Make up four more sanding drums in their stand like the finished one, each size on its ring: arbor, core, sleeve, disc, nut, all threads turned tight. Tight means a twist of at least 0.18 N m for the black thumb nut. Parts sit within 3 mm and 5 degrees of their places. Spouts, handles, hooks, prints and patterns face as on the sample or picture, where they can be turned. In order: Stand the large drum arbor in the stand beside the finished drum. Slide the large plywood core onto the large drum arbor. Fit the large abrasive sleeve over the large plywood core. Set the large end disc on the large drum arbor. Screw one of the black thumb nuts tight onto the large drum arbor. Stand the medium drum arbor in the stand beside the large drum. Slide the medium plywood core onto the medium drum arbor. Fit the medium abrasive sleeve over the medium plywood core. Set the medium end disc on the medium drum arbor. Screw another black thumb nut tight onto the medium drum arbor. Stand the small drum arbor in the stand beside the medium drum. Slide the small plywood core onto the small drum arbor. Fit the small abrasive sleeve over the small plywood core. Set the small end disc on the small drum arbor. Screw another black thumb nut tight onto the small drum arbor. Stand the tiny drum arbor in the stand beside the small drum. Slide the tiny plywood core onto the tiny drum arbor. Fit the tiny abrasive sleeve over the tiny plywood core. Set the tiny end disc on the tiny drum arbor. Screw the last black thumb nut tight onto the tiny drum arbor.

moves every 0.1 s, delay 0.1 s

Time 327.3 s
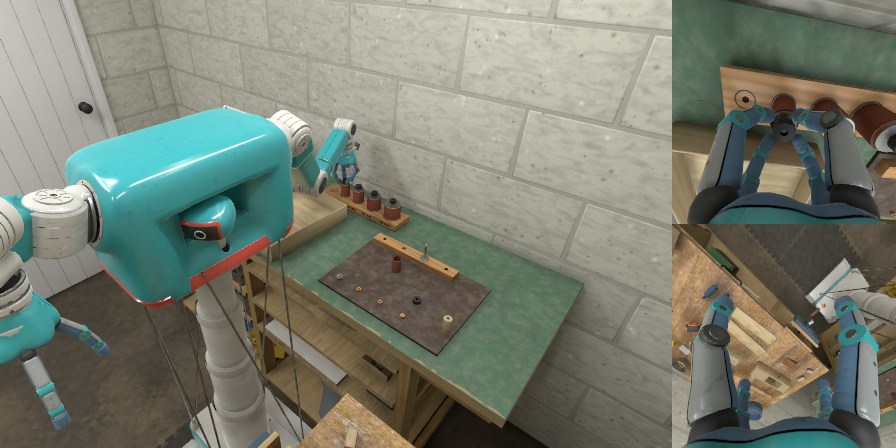C535 R407611325495600493568509573126t500427623i572500623m500572623r428500623e335573326 L506699610501600500597500523031t500522623i522500623m500478623r478500623e475664544

hold
Lt500495499i495500499m500504500r503500500
L499501499t500494499i494500499m500505500r504500500
Lt500495500i494500500r504500500
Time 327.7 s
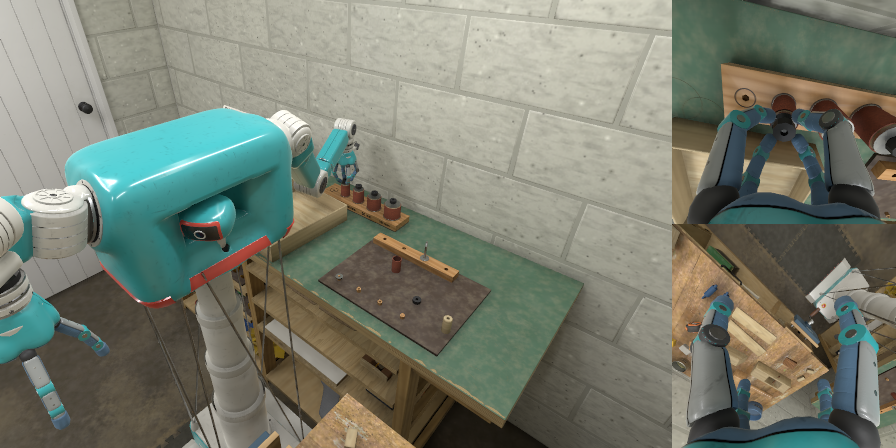C535 R407611325495600493568509573126t500427623i572500623m500572623r428500623e335573326 L506699610500600500597500524030t500521623i522500623m500478623r478500623e475664544

Lt500496500i496500500m500505500r504500500
Lt500496500i496500500m500500499r499500500
Lt500501500i495500500r499500500
L498501498500501500500t500499499i498500499m500503499r502500499
L498501498500505500500t500489494i486500492m500518492r516500492
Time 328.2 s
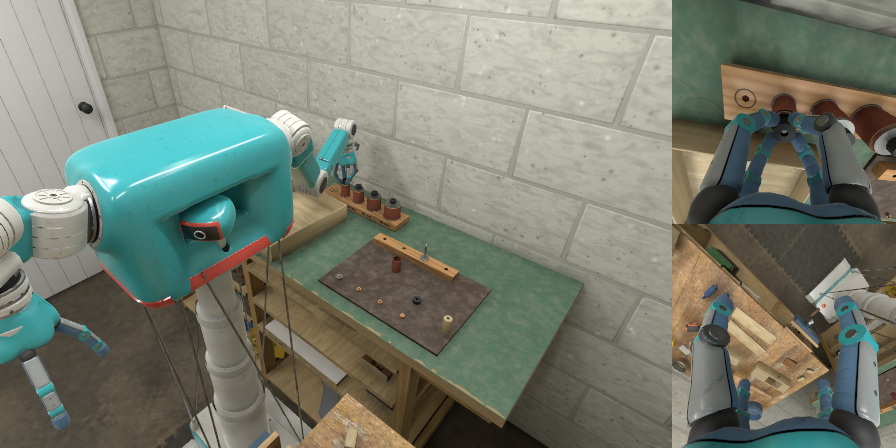C535 R407611325495600493568509573126t500427623i572500623m500572623r428500623e335573326 L506699611500600500597500524022t500516624i515500624m500480623r480500623e475664544

L499502498500514500500t500481490i477500485m500527486r526500486
L499502498500525500500t500482489i476500484m500526484r526500485
L499501498500538500500m500526485
L499501498500548500500t500480488i474500482m500529482r528500483
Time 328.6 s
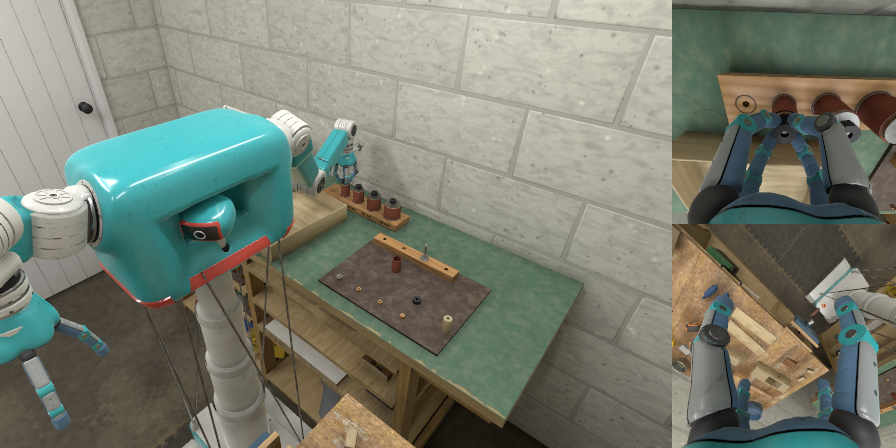C535 R407611325495600493568509573126t500427623i572500623m500572623r428500623e335573326 L506700610500600500600500503018t500515622i514500622m500483622r482500622e472663545

L498501498500552499500t500478486i471500479m500531479r530500480
L498501498500553499500t500477484i469500476m500533476r533500477
L498501498501553500500
L498501499501554500500r532500478
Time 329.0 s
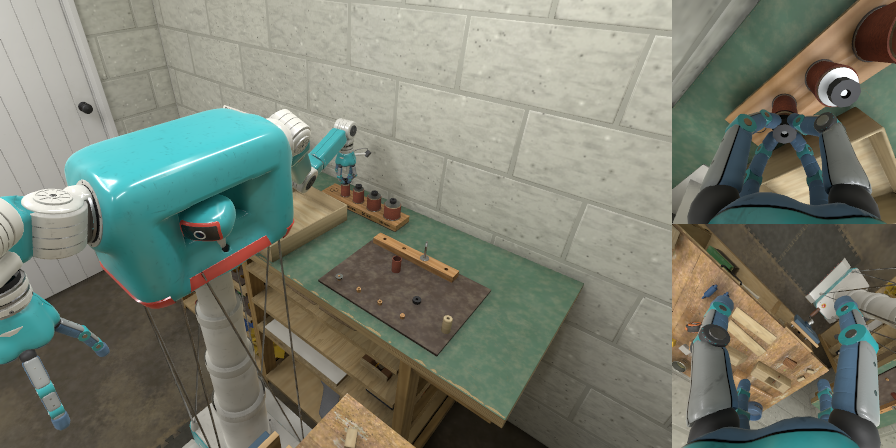C535 R407611325495600493568509573126t500427623i572500623m500572623r428500623e335573326 L507700610500600499574499433018t500514622i514500622m500483622r482500622e464660549

L498501499500554500500t500477485
L498501499500553500500
L498501499501553500500
L498501500501553500500
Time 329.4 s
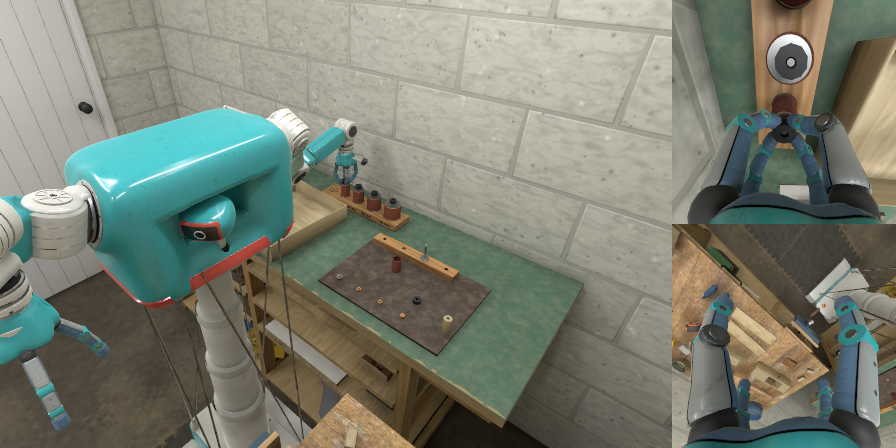C535 R407611325495600493568509573126t500427623i572500623m500572623r428500623e335573325 L506700610500600499512499401017t500514622i513500622m500483622r483500622e457656554

L498502500500553500500
L499502500500553500500
L499502500501554500500
L499502500501554500500
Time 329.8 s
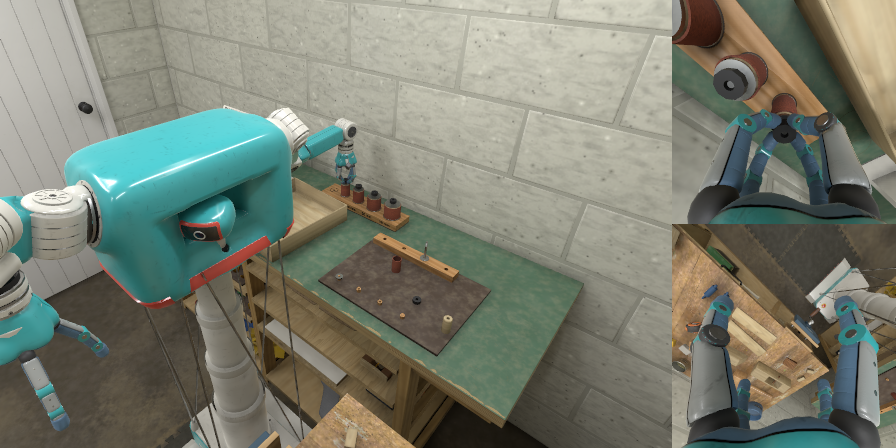C535 R407611325495600493568509573126t500427623i572500623m500572623r428500623e335573325 L506700610499600499429499429017t500514622i514500622m500483622r483500622e452650558

L499502500500554500500
L500502500500554499500e513488510
L500502500501553499500
L500502499501553500500
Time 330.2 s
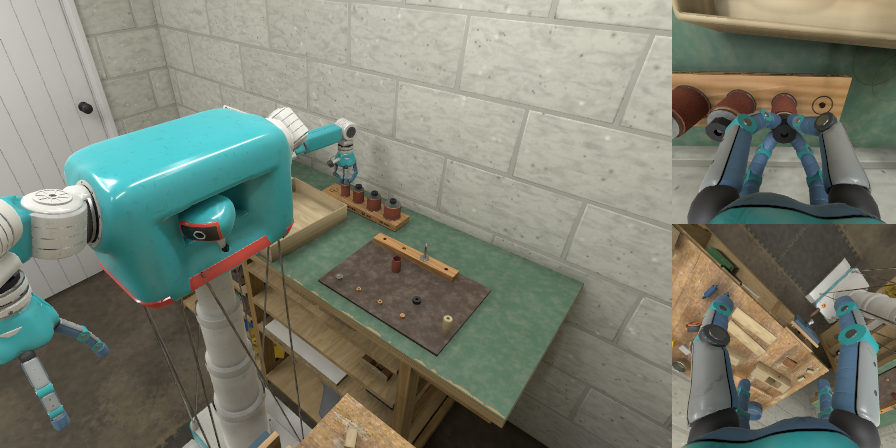C535 R407611325495600493568509573126t500427623i572500623m500572623r428500623e335573326 L506700610499600500400499502017t500514622i514500622m500483622r483500622e448644561

L500502499501554500500
L501502499500554500500
L501502499500554500500
L501502499500555499500
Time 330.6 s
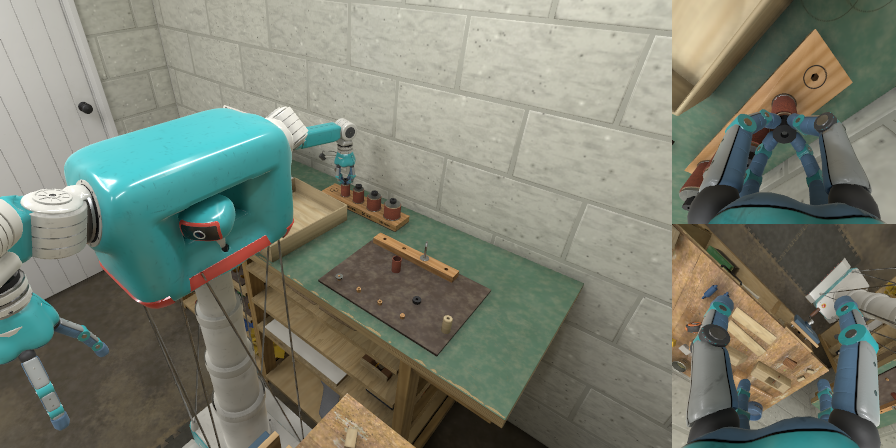C535 R407611325495600493568509573126t500427623i572500623m500572623r428500623e335573326 L506700610499600500432499573017t500514622i514500622m500483622r483500622e446638564

L501502498501555499500
L501502498501550499500e519497506
L501502497500532500500
hold
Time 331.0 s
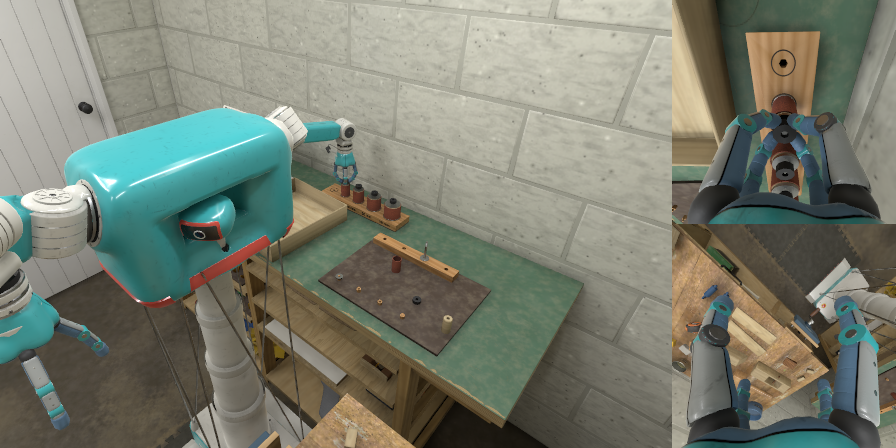C535 R407611325495600493568509573126t500427623i572500623m500572623r428500623e335573326 L506700611500600501496499600017t500514622i514500622m500483622r483500622e445633566

hold
hold
hold
hold
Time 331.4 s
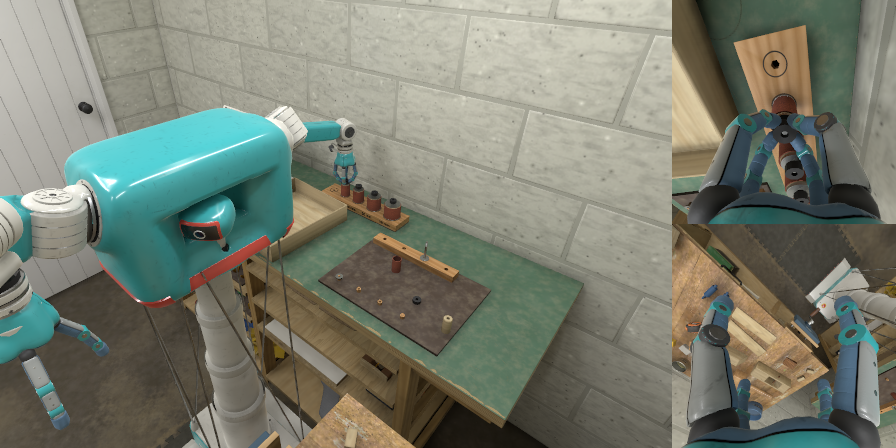C535 R407611325495600493568509573126t500427623i572500623m500572623r428500623e335573326 L506700611500600500514500599017t500514622i513500622m500483622r483500622e445632567

L501501497500497499500t500488493i482500490m500519490r518500491
L501500497500494499500t500500501i499500500m500501500r501500500
L501500497500495500500t500502500i501500500m500499500r499500500
L501500497t500502500i502500500m500498500r498500500
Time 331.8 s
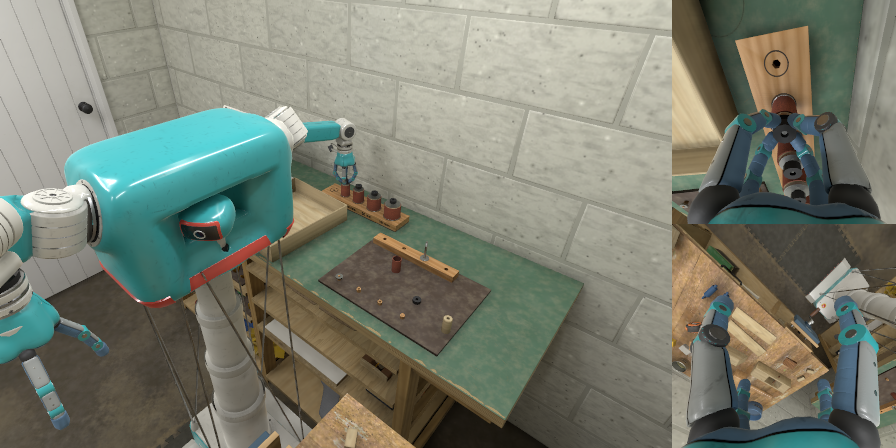C535 R407611325495600493568509573126t500427623i572500623m500572623r428500623e335573326 L506699611500600500510500600019t500515623i514500622m500483623r482500623e444633567

Lt500502499i502500499m500497499r497500499
hold
Lt500501499r499500500
Lm500500501r502500500
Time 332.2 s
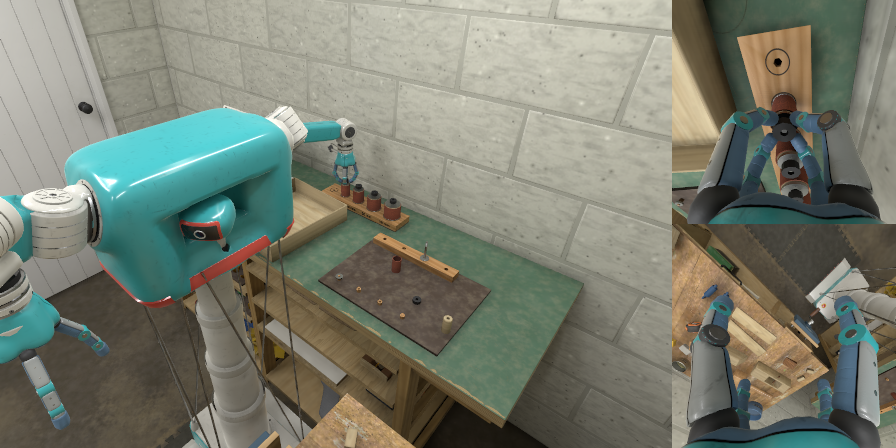C535 R407611325495600493568509573126t500427623i572500623m500572623r428500623e335573326 L506699611500600500508500600025t500518623i518500622m500480622r479500622e445633567

Lr502500500
Lt500498501i502500501m500502501r502500501
Lm500505500r503500501
L499499498t500497501m500505500
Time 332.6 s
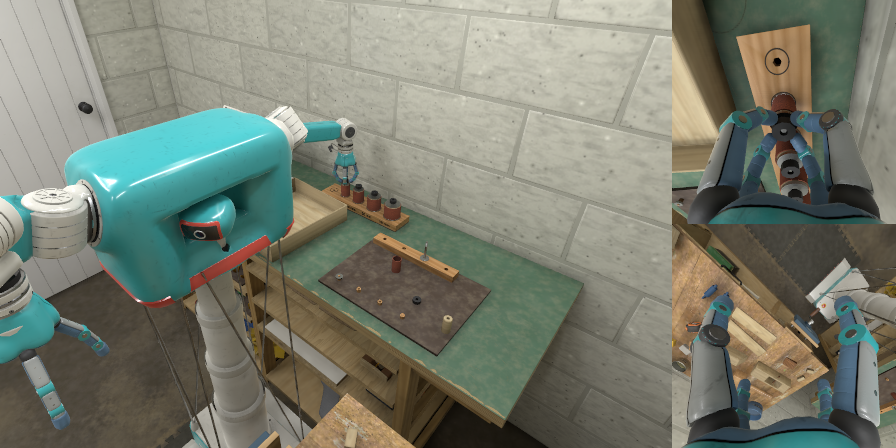C535 R407611325495600493568509573126t500427623i572500623m500572623r428500623e335573326 L506699611500600500508500600026t500519622i519500623m500480623r480500622e445633567

Lt500502500m500505500r504500500
Lm500500499r505500500
Lt500499500i499500500m500503499r501500500
Lt500494499i494500498m500508497r505500498
Lt500491497i489500496m500513495r510500495
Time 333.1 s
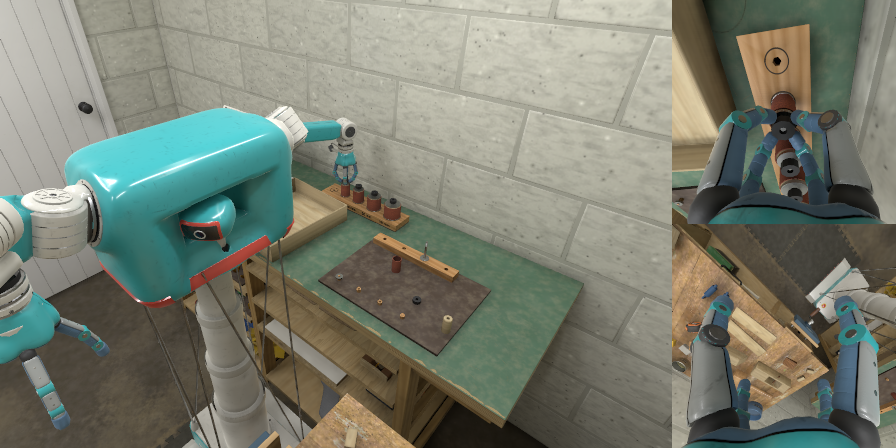C535 R407611325495600493568509573126t500427623i572500623m500572623r428500623e335573326 L506699610500600500508500600025t500520623i520500623m500482624r483500624e445633567

L498501498500499500500i490500496m500512495
L498501498500493500500
L498500498500487500500t500493497i491500496m500512494r510500495
L498500498500491500500i492500496m500511495r509500496
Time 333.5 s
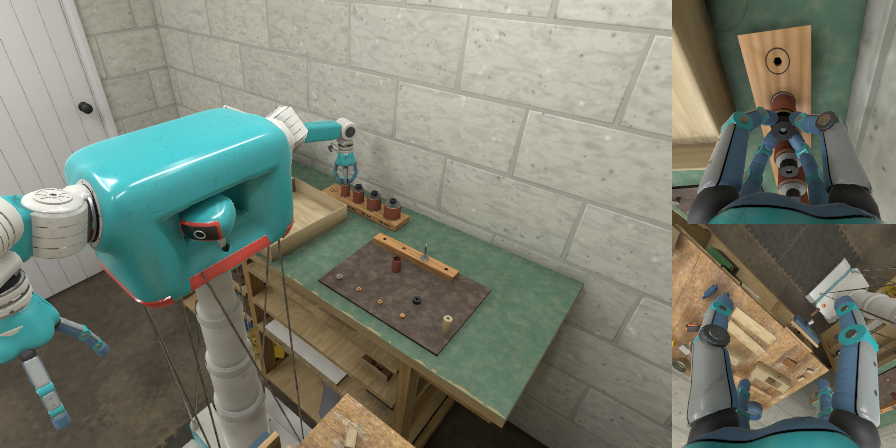C535 R407611325495600493568509573126t500427623i572500623m500572623r428500623e335573326 L506699611500600500506500600020t500517623i518500623m500483624r484500623e445633567

L499500498500497500500r508500496
hold
hold
hold
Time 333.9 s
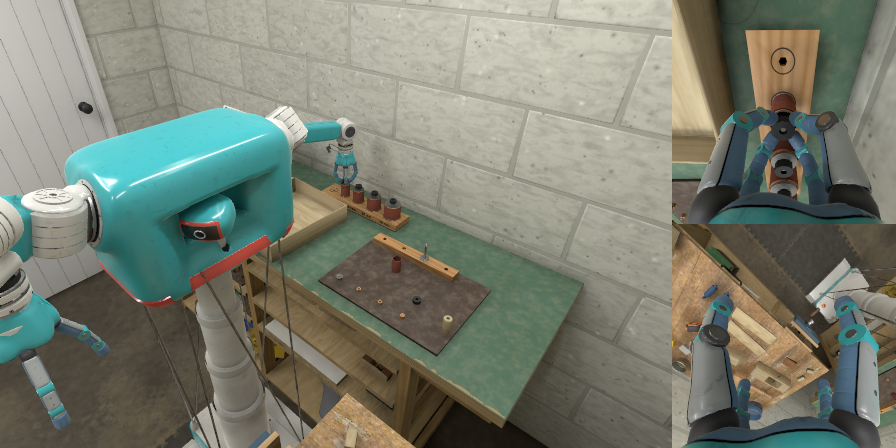C535 R407611325495600493568509573126t500427623i572500623m500572623r428500623e335573326 L506699611500600500495500600020t500517623i518500623m500483623r484500623e445633566

Lt500497499i496500499m500506498r504500499
Lt500499500i500500501m500501500r501500500
L498499498t500502500i502500500m500499500r499500500
L498498498t500503500i503500500m500497500r497500500
L499492497t500504499i504500499m500496499r496500499
L501484495t500505500i506500500m500493500r494500500e516504501
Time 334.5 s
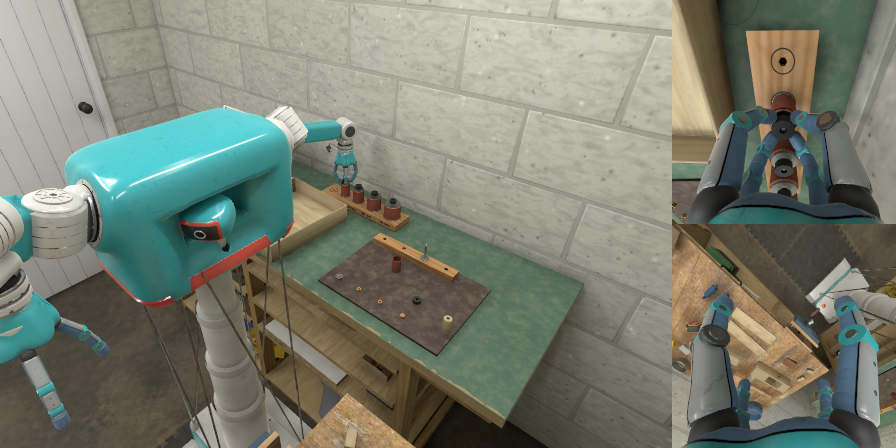C535 R407611325495600493568509573126t500427623i572500623m500572623r428500623e335573326 L506699611500600500495500600024t500519624i520500623m500481624r482500623e445633566

L506480486500497500500i503500500m500495500r494500500e517510499
L512481476499493500500t500503500e517508500
L517485469500491500500e519507501
L520489464500489500500e522510500
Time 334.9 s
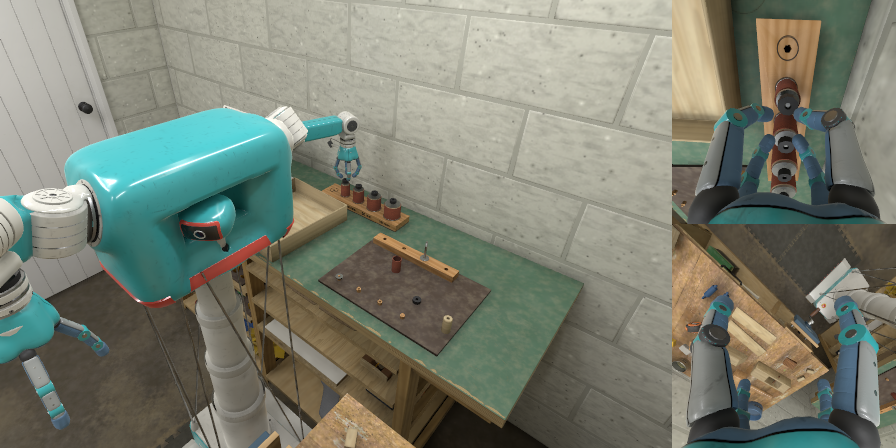C535 R407611325495600493568509573126t500427623i572500623m500572623r428500623e335573326 L509691606500600500490500600035t500524623i524500623m500476624r476500623e444634566

L521494462499487500500
L521497462499487500500
L522498461500486500500e527510500
L522499462500485500500e528509499
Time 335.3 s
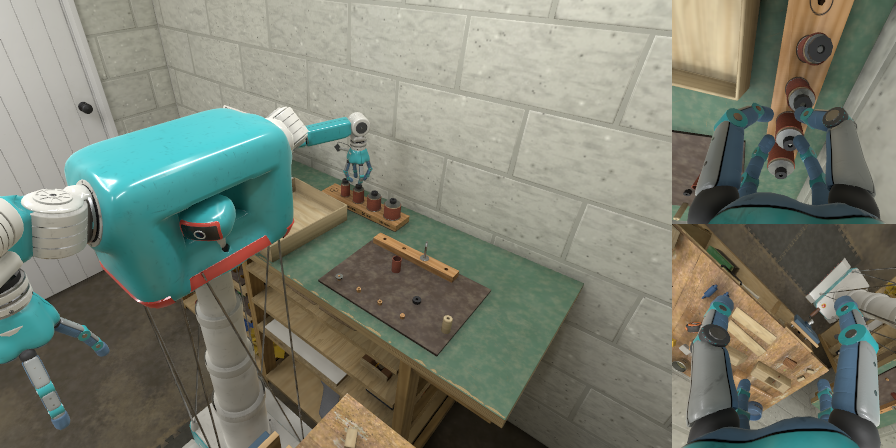C535 R407611325495600493568509573126t500427623i572500623m500572623r428500623e335573326 L519687590500600500472500596036t500525623i524500623m500476624r475500623e448639564

L521499462500484500500
L521499462499483499500
L521499461499482500500e532509498
L521499461500482500500e532499503
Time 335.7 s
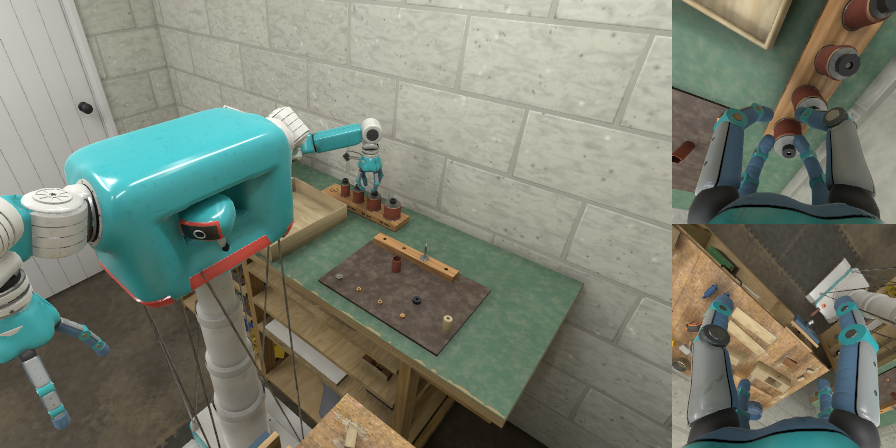C535 R407611325495600493568509573126t500427623i572500623m500572623r428500623e335573326 L529687574500600501450500587036t500525623i524500623m500476624r475500623e455644562

L521499462500482500500e532494505
L521500463499481500500e534495502
L521500463499481500500e535494501
L521499462500481500500e536492501
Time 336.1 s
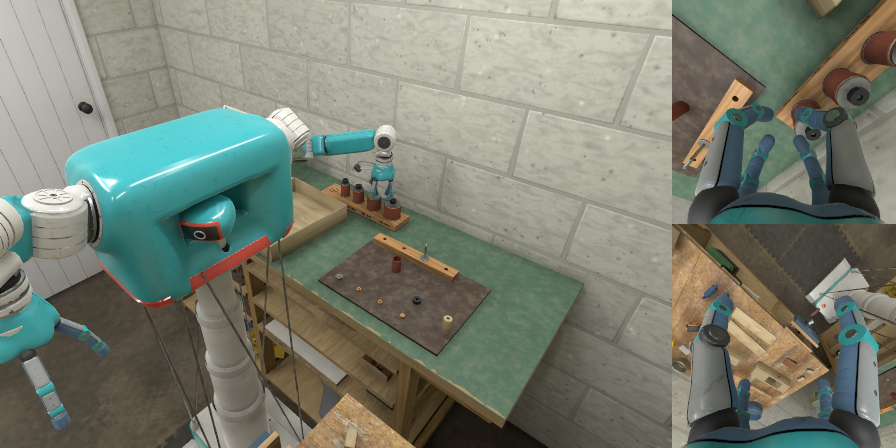C535 R407611325495600493568509573126t500427623i572500623m500572623r428500623e335573326 L538687560500600501431499572036t500525623i524500623m500476624r475500623e466642564

L521499462500481500500e538496497
L521499462499482500500e538497494
L521499462499483500500e538497492
L521499463500483500500
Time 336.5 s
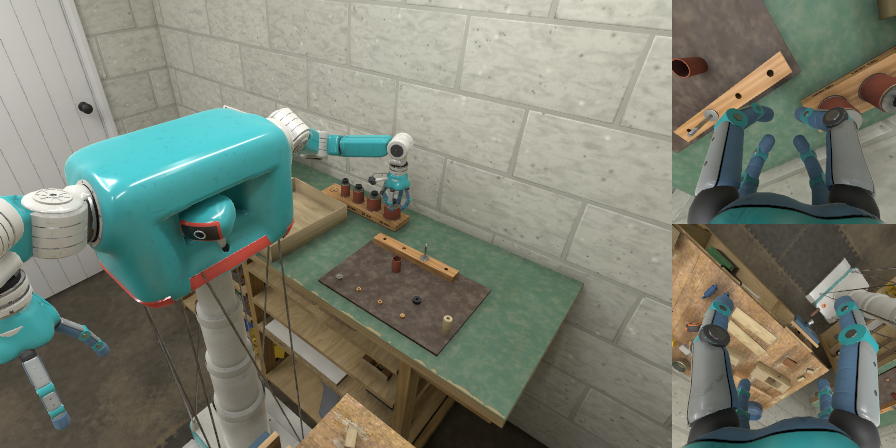C535 R407611325495600493568509573126t500427623i572500623m500572623r428500623e335573326 L549686541499600501412499547036t500525623i524500623m500476624r475500623e479640563

L521500463500483500500e537503485
L521500463500484499500e536499485
L521502463500485499500e534503481
L520504463499486500500
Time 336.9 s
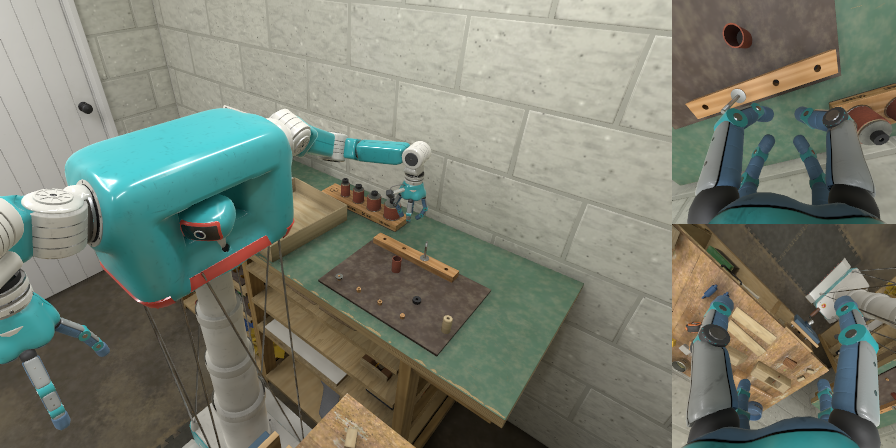C535 R407611325495600493568509573126t500427623i572500623m500572623r428500623e335573326 L559686525500600501403499524036t500525623i524500623m500476624r475500623e495640558

L518506466499488500500
L515509471500489500500
L510511480500491500500
L506511487500493500500
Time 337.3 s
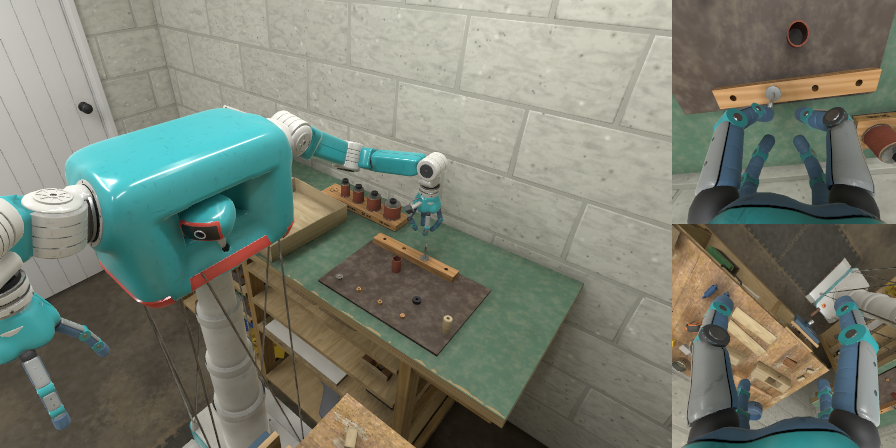C535 R407611325495600493568509573126t500427623i572500623m500572623r428500623e335573326 L567689512499600500400499507036t500525623i524500623m500476624r475500623e506644548

L502509493
L499507497
L498504499499500499500
L498503499
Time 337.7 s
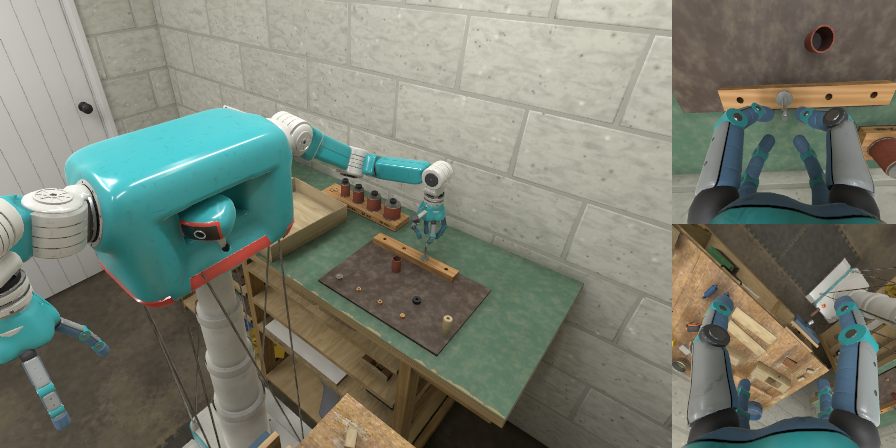C535 R407611325495600493568509573126t500427623i572500623m500572623r428500623e335573326 L570693508499600501400499498036t500525623i524500623m500476624r475500623e508647544

hold
L499501499
hold
hold
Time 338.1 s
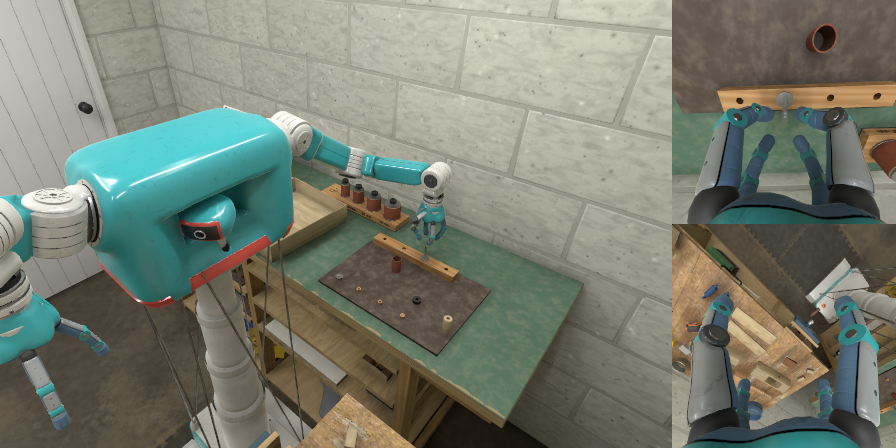C535 R407611325495600493568509573126t500427623i572500623m500572623r428500623e335573326 L570694508500600500400500498036t500525623i524500623m500476624r475500623e507647544

hold
hold
hold
L498500499
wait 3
L498512499
L497524499
L497528499
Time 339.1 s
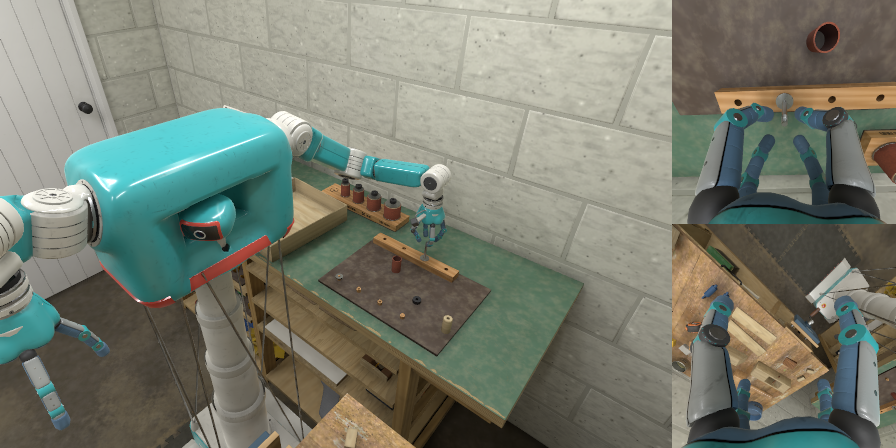C535 R407611325495600493568509573126t500427623i572500623m500572623r428500623e335573326 L569698508500600500400500498036t500525623i524500623m500476624r475500623e507648544

L498525500
L498517499
L499510499
L499506499
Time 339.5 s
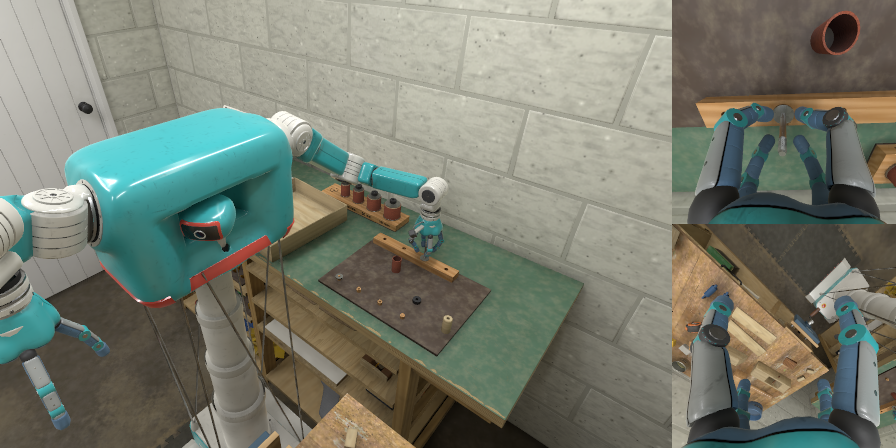C535 R407611325495600493568509573126t500427623i572500623m500572623r428500623e335573326 L569707508500600500400500498036t500525623i524500623m500476624r475500623e505651542

hold
L498501499
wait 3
Lt500495500i495500500m500506499r505500500
hold
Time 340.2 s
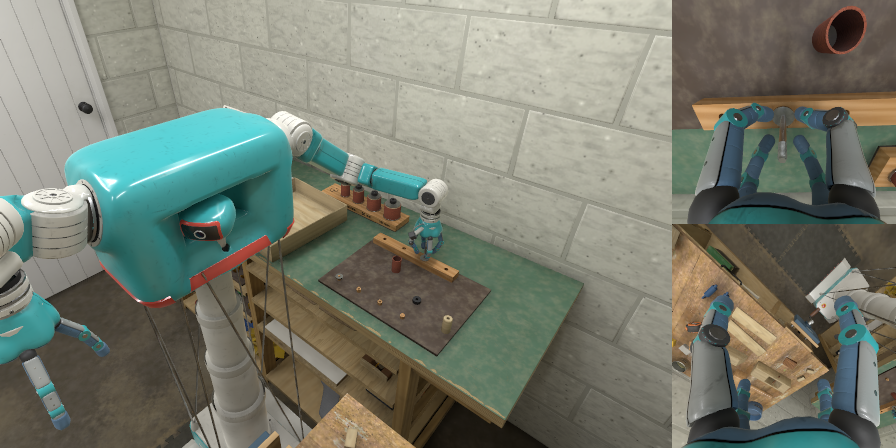C535 R407611325495600493568509573126t500427623i572500623m500572623r428500623e335573326 L569708508500600500400500498036t500525623i524500623m500476624r475500623e505652542

Lt500495500i495500500m500506500r505500500
Lt500495500i495500500m500505500r505500500
Lt500495500i495500500m500505500r505500500
Lt500495500i495500500m500506500r505500500
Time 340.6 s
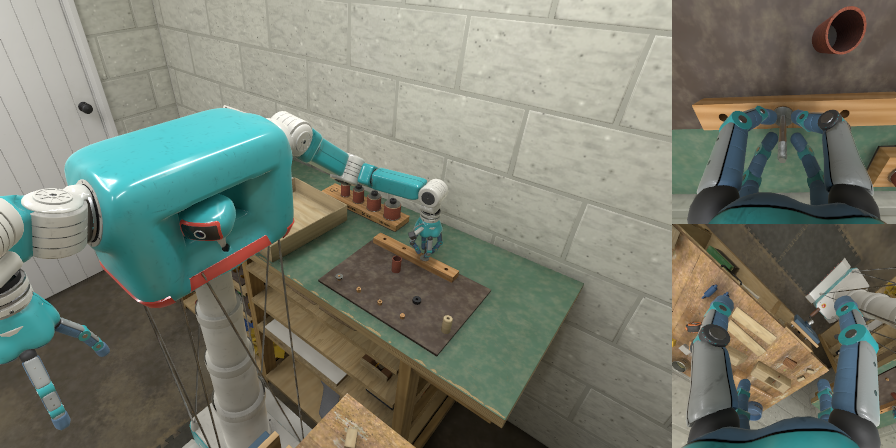C535 R407611325495600493568509573126t500427623i572500623m500572623r428500623e335573326 L569708508500600500400500498024t500519623i519500623m500482623r480500623e505652542

Lt500495500i495500500m500505500r506500500
Lt500495500i495500500m500505500r506500500
Lt500495500i495500500m500506500r506500500
Lt500495500i494500500m500506500r506500500
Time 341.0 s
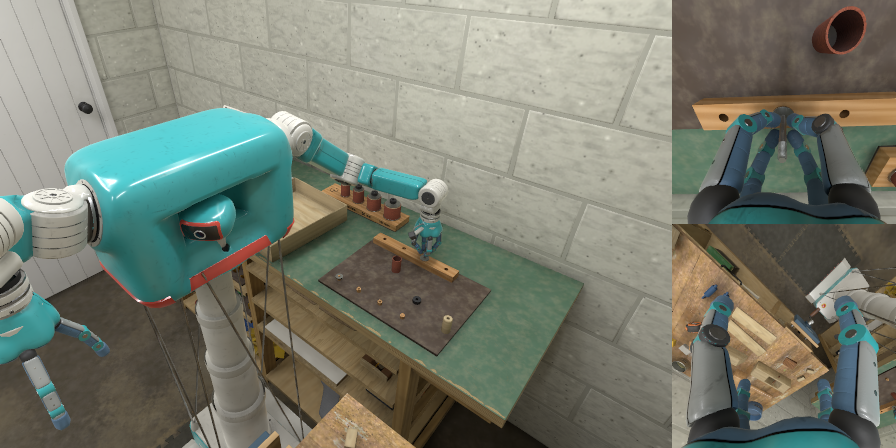C535 R407611325495600493568509573126t500427623i572500623m500572623r428500623e335573326 L569708508500600500400500498013t500513623i514500623m500487624r486500624e505652542

Lt500495500i494500500m500506500r506500500
Lt500495500i494500500m500502500r506500500
Lt500498499i497500498m500504498r503500498
Lt500495497i492500495m500510495r508500495
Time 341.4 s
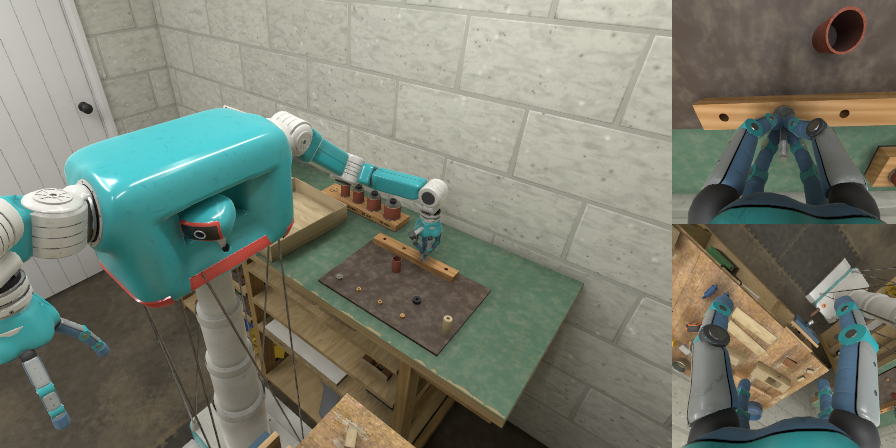C535 R407611325495600493568509573126t500427623i572500623m500572623r428500623e335573326 L569708508500600500400500498005t500509624i509500624m500491625r491500624e505652542

Lt500493495i489500493m500513493r511500493
Lm500512493
L498493498i490500495
L498482498
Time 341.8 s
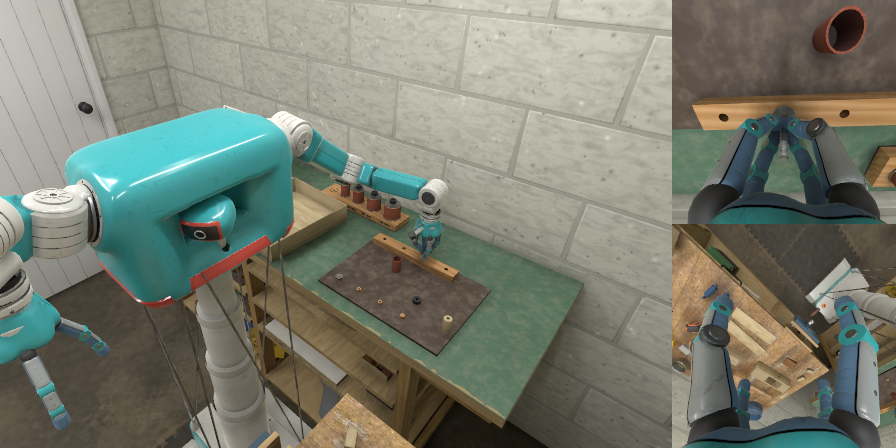C535 R407611325495600493568509573126t500427623i572500623m500572623r428500623e335573326 L569708508500600500400500498003t500508623i508500623m500492624r492500624e505652542

L494471503m500511494
L485465510
L474468518
L466476526
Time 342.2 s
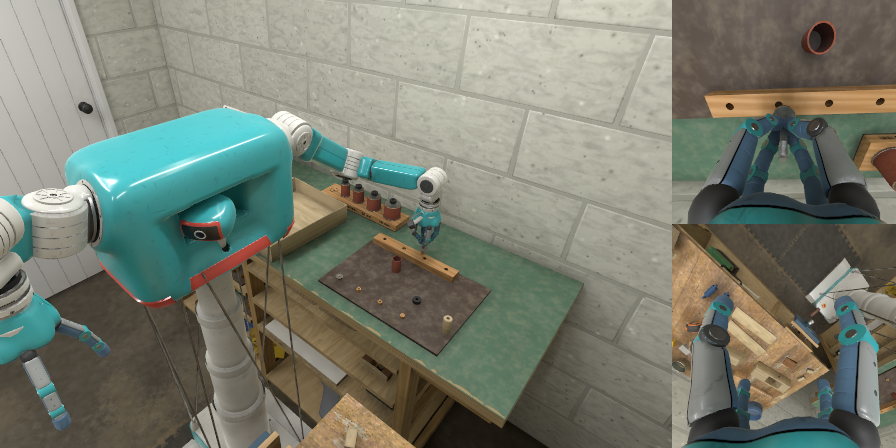C535 R407611325495600493568509573126t500427623i572500623m500572623r428500623e335573326 L567697510500600500400500498003t500508623i509500624m500492624r492500623e504648547

L461484531
L460490534
L461494535
L462496536
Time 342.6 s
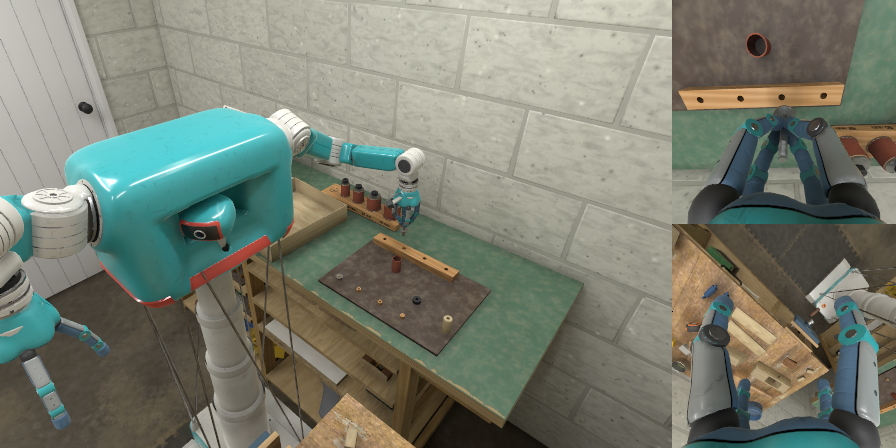C535 R407611325495600493568509573126t500427623i572500623m500572623r428500623e335573325 L553689522500600500400500498003t500508623i509500624m500492624r492500623e488643559

L463497538
L464498539
L465498539
L466497541
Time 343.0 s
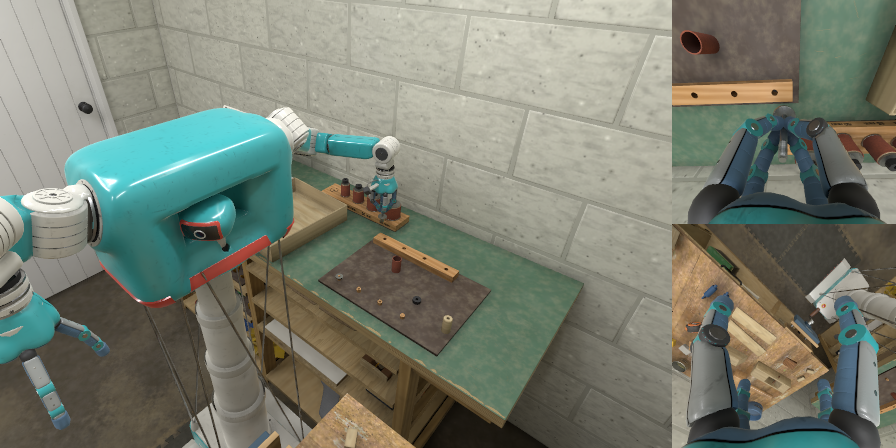C535 R407611325495600493568509573126t500427623i572500623m500572623r428500623e335573325 L537687539500600500400500498003t500508623i509500624m500492624r492500623e466637567

L468497541e468492501
L469497543e472502495
L471497544e477505493
L472497544e484507492
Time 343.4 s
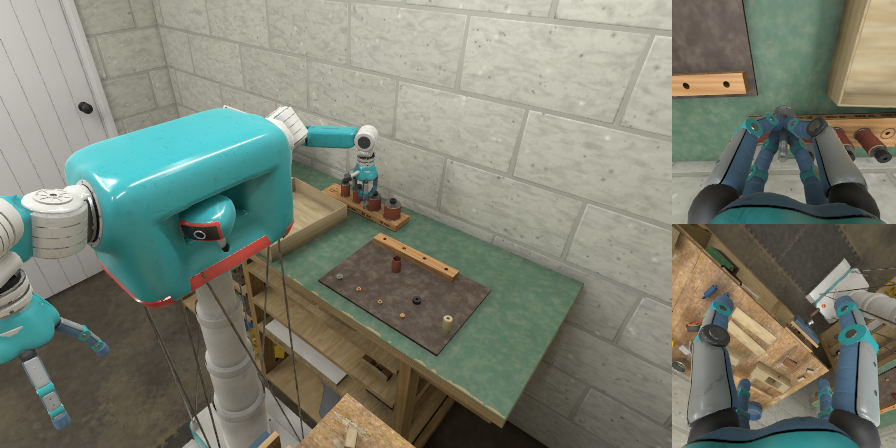C535 R407611325495600493568509573126t500427623i572500623m500572623r428500623e335573325 L521686561500600500400500498003t500508623i509500624m500492624r492500623e447633567

L473497545e490504495
L475497545e497503498
L476497547e503503500
L477498548e507501502
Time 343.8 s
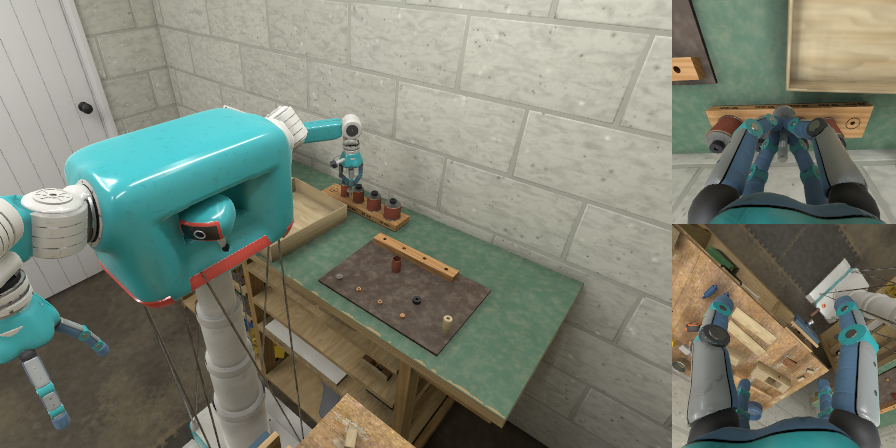C535 R407611325495600493568509573126t500427623i572500623m500572623r428500623e335573325 L509684581500600500400500498003t500508623i509500624m500492624r492500623e436634563

L479499547501500500500e515503504
L480502547e521502507
L482509546
L484517545
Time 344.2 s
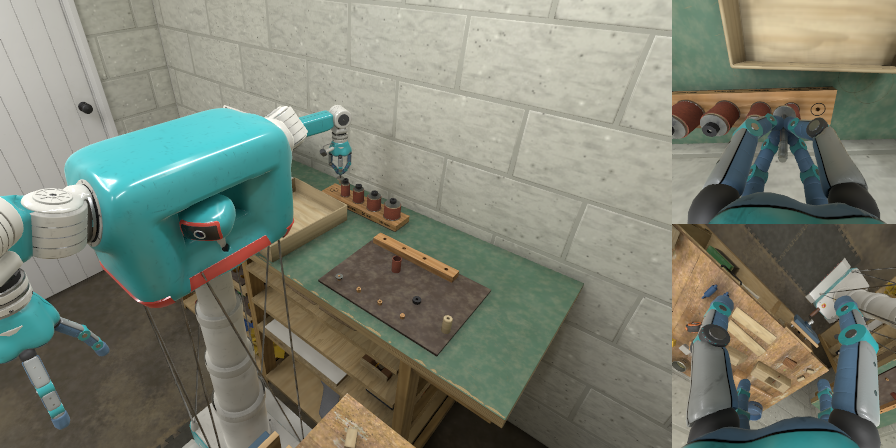C535 R407611325495600493568509573126t500427623i572500623m500572623r428500623e335573326 L501683600500600500400500498003t500508623i509500624m500492624r492500623e435634563

L487524538
L491531525
L495529512
L497521503
